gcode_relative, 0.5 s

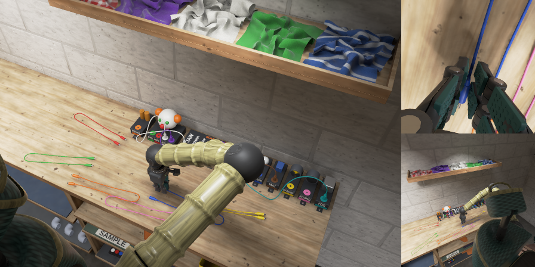R 676 -90 887, 2 0 -100, -100 5 -2, 11. Camera -117 -545 2249, 63 22 -75, 33 -95 0

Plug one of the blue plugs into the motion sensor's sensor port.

G91 G1 X-5.9 Y-19.3 Z111.0 A-0.6 B-4.5 C9.0 S0.4
